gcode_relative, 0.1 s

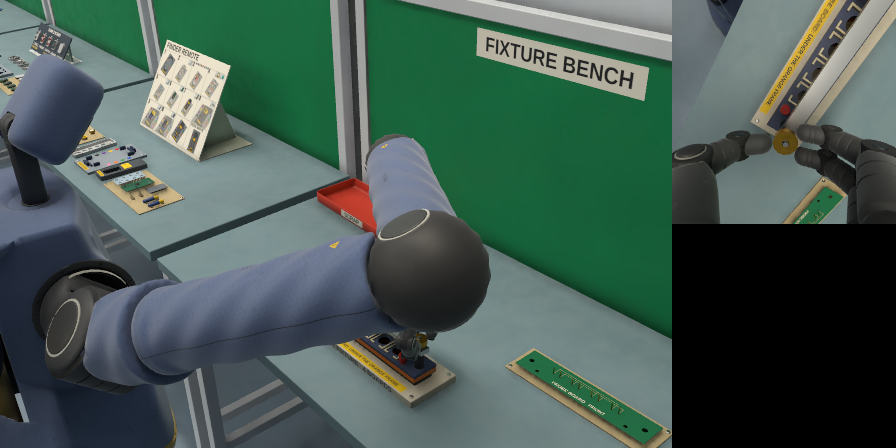R 573 -315 95, 0 0 -100, 80 60 0, 27, tips 0 -25 158, 15 24 160, -15 24 160. Base. Camera -38 -1177 927, 41 77 -49, 87 -50 -5

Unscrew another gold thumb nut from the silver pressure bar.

G91 G1 X-0.5 Y0.0 Z-0.3 A0.0 B0.1 C-8.8 S26.0
